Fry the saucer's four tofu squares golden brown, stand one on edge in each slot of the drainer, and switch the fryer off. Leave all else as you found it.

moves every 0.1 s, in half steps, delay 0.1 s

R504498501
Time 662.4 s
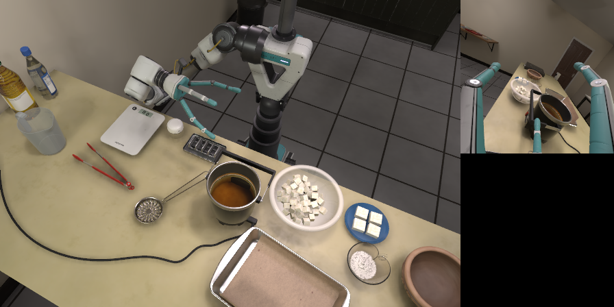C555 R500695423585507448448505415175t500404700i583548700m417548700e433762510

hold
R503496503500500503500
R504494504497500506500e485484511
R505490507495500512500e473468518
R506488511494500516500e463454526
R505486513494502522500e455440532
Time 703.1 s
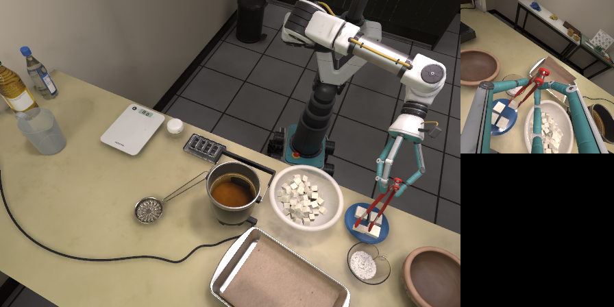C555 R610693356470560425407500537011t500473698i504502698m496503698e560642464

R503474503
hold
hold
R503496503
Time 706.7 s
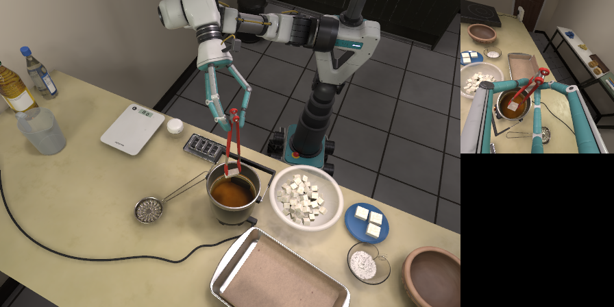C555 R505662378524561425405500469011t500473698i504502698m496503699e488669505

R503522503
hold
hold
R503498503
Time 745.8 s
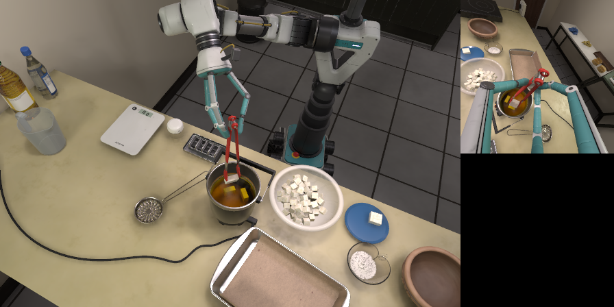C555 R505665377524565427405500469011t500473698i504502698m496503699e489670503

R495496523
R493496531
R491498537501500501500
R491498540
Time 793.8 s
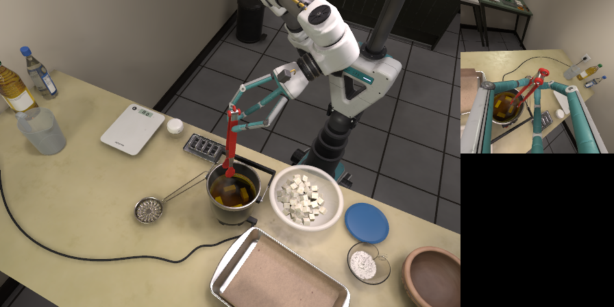C555 R508662385423560477472500596010t500474699i504502698m496503699e534628485

hold
hold
hold
hold
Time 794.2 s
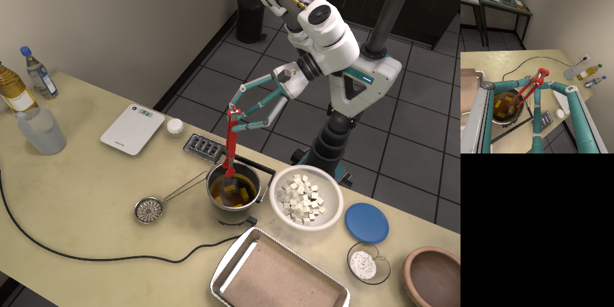C555 R508662385423560477472500596010t500474699i504502698m496503699e534628485

hold
hold
hold
hold
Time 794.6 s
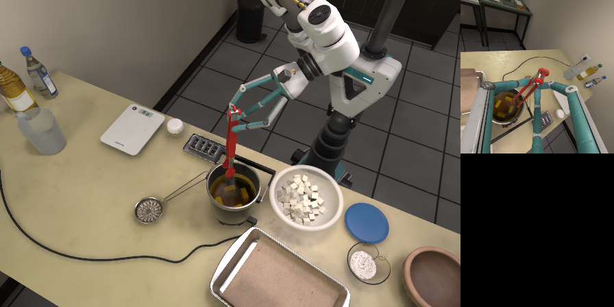C555 R508662385423560477472500596010t500474699i504502698m496503699e534628485

hold
hold
hold
hold
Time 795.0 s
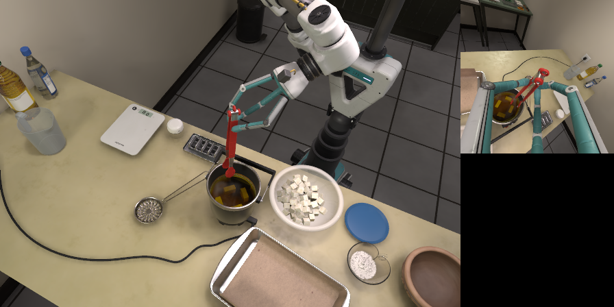C555 R508662385423560477472500596010t500474699i504502698m496503699e534628485

hold
hold
hold
hold
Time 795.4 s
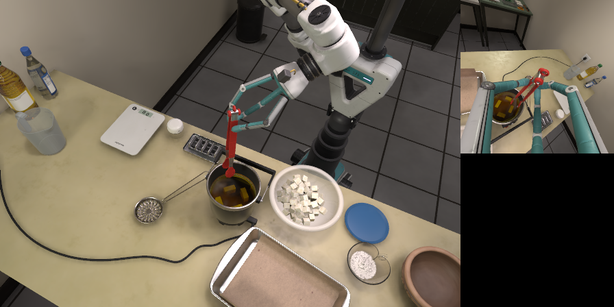C555 R508662385423560477472500596010t500474699i504502698m496503699e534628485

hold
hold
hold
hold
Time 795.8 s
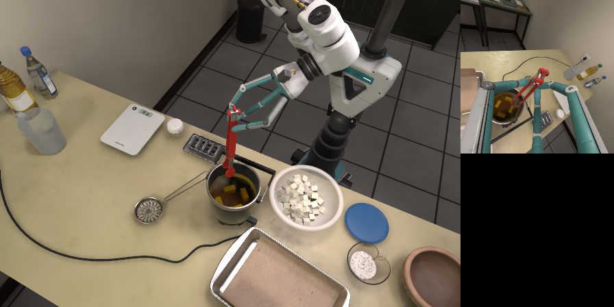C555 R508662385423560477472500596010t500474699i504502698m496503699e534628485

hold
hold
hold
hold
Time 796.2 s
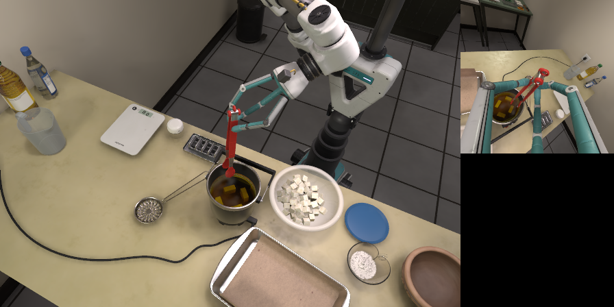C555 R508662385423560477472500596010t500474699i504502698m496503699e534628485

hold
hold
hold
hold
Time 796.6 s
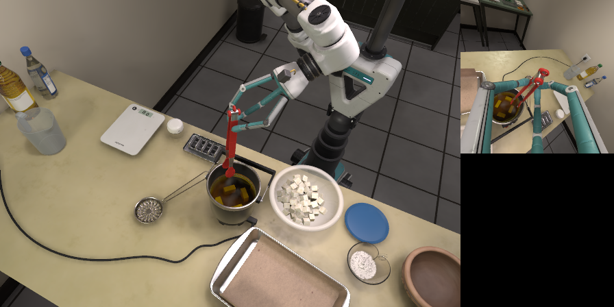C555 R508662385423560477472500596010t500474699i504502698m496503699e534628485

hold
hold
hold
hold
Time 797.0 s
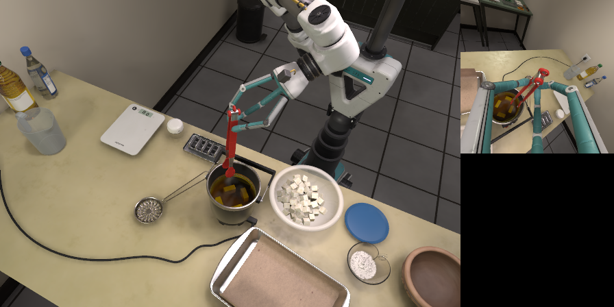C555 R508662385423560477472500596010t500474699i504502698m496503699e534628485

hold
hold
hold
hold
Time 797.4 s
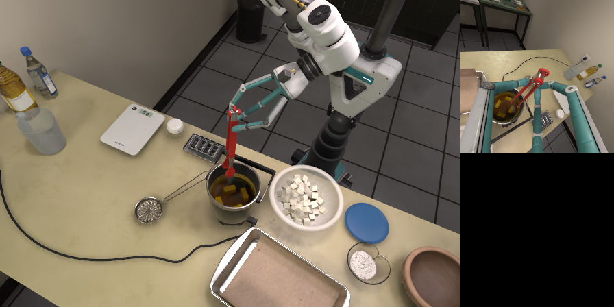C555 R508662385423560477472500596010t500474699i504502698m496503699e534628485

hold
hold
hold
hold
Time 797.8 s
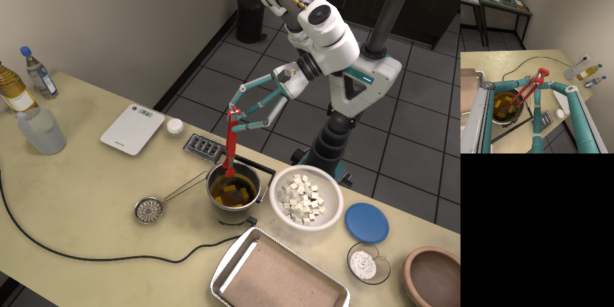C555 R508662385423560477472500596010t500474699i504502698m496503699e534628485

hold
hold
hold
hold
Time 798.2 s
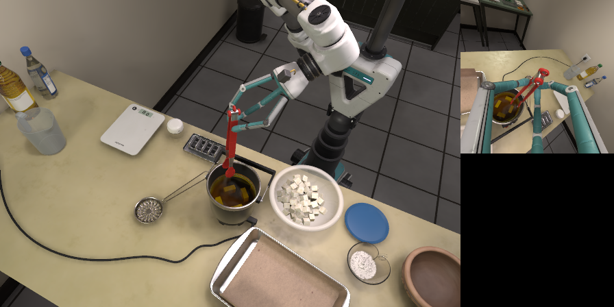C555 R508662385423560477472500596010t500474699i504502698m496503699e534628485

hold
hold
hold
hold
